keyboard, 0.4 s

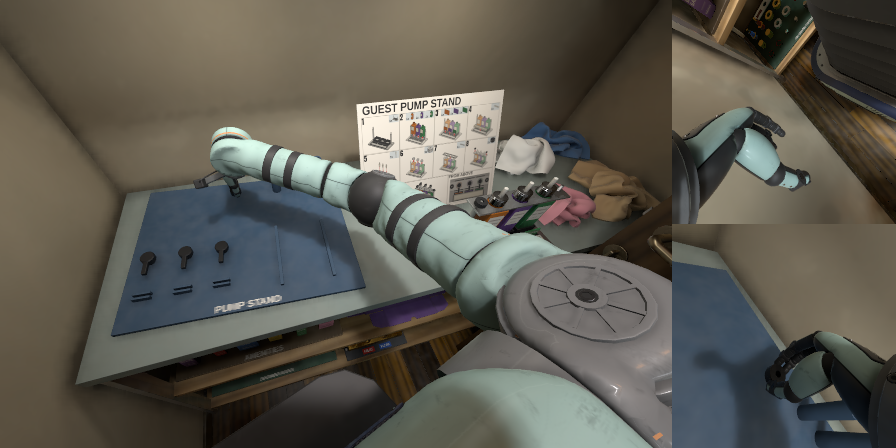R -236 497 510, 0 100 0, -46 0 89, 20, tips 13 23 104, 20 56 105, 5 54 105. L -270 865 -264, 5 85 -53, 41 -50 -76, 39, tips 13 -4 104, 12 -75 105, 6 -36 62. Base. Head -31 46. Camera 1391, 4 77 63, 100 -5 0

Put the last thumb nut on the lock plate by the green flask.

R> r15 w1 x15
